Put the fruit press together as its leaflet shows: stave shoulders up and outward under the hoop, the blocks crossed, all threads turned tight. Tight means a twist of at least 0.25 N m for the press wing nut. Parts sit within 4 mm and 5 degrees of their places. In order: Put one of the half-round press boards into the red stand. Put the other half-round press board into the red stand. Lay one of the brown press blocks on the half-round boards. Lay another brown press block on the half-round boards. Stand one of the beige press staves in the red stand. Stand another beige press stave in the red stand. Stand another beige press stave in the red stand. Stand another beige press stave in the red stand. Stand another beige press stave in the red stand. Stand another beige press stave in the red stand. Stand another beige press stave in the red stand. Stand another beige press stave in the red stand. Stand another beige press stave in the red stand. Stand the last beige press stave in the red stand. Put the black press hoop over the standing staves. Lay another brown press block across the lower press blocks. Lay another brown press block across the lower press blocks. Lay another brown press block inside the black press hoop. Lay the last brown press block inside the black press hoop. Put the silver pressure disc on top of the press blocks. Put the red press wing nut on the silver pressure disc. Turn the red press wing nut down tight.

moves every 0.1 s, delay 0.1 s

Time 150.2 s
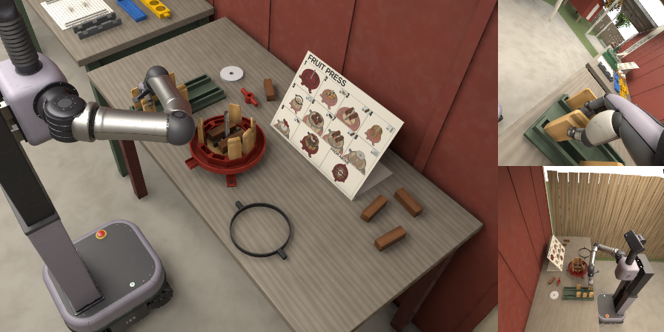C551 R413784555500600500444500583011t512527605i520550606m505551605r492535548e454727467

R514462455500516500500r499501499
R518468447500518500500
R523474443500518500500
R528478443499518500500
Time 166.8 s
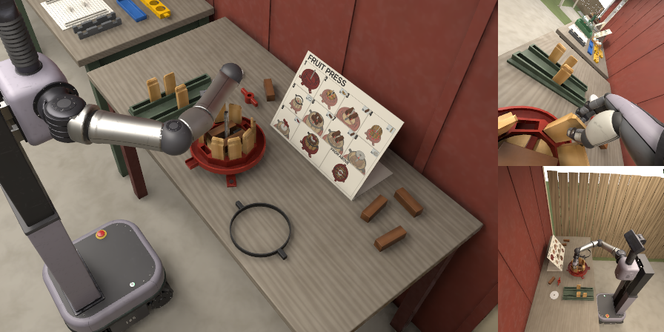C551 R475773543497600497471502596011t512527604i520550606m505551605r492536547e453726457

R499505500
R499506500
R499506501
R498506501
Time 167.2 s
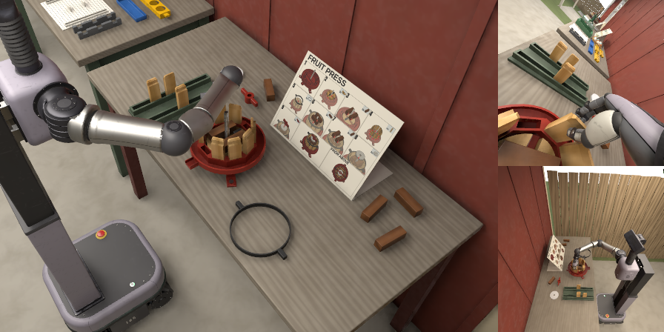C551 R475776543497600497471502596011t512527604i520550606m505551605r492536547e453726457

R498505501
R498505500
R499506500
R499506500
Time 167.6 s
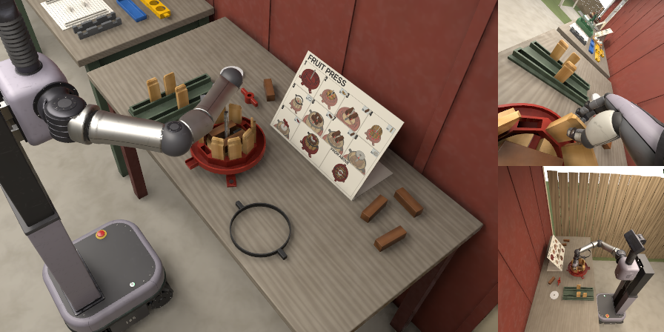C551 R475778543497600497471502596011t512527604i520550606m505551605r492536547e453727457

R499506500
R499505501
R499505501
hold
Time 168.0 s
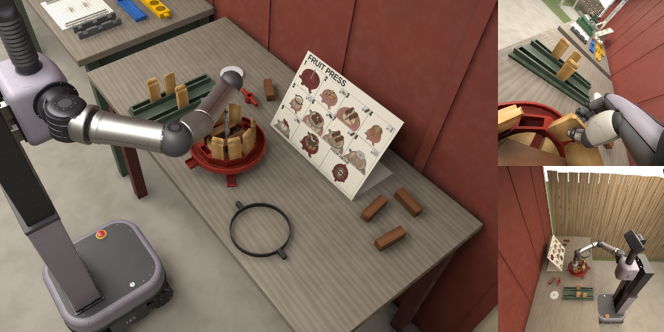C551 R475780543497600497471502596011t512527604i520550606m505551605r492536547e453728457

R498501500
hold
hold
R499500500
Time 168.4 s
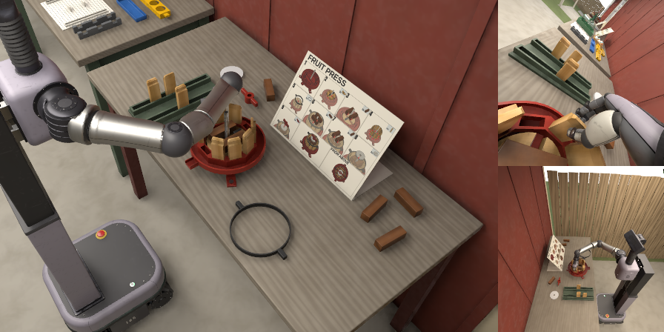C551 R475781543497600497471502596011t512527604i520550606m505551605r492536547e453728457

Rt501514496i499491497m500495498
Rt500505499i500497499m500498499
Rt500499500i500501500m500501500
Rt500498500i499502500m500502500
Rt500497500i499503500m500503500
Rt500496500i500504500m500504500
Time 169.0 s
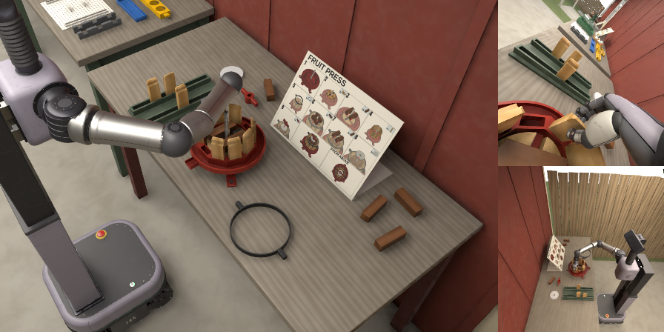C551 R475781543497600497471502596015t512524605i520551606m505552605r492536547e453728457

Rt501495500i500508500m500506501r500499504
Rt501497500i501506500r500498505
Rm500503500r500498506
Rr500499504
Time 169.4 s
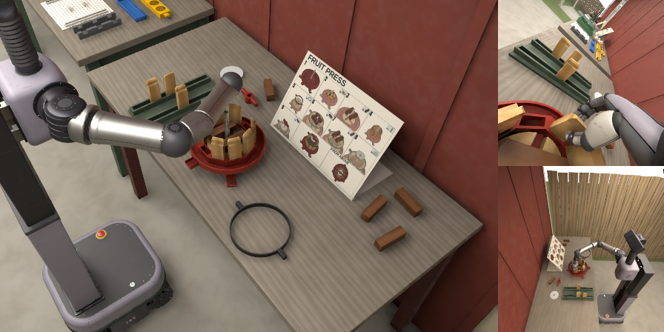C551 R475781543497600497471502596026t513520605i520559606m505558606r492534551e453728457

Rr500500503
Rr500500502
Ri500499499
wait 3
R499483500
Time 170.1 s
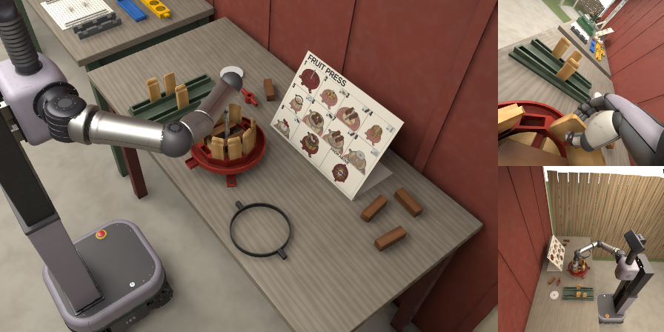C551 R475781543497600497471502596026t513520605i520558605m505559605r492534555e453728457

R498467501t500498500i500503500m500502500
R493451504500498499500e501486500
R485447509500496499500
R473451517501494499500
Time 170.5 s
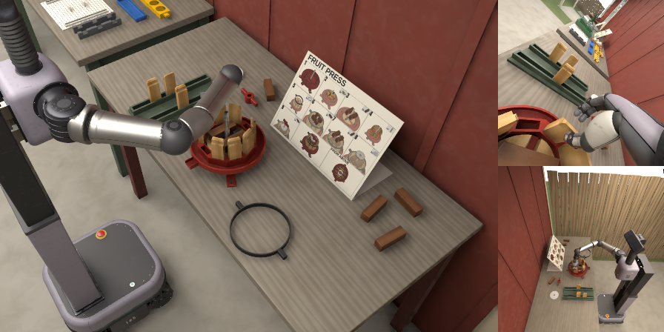C551 R475772543497600497470502595029t513518605i520560605m505560605r492534555e453725457

R463460524501493500500
R454472530501493500500
R449483533500493500500
R446493535500494499500e502497526
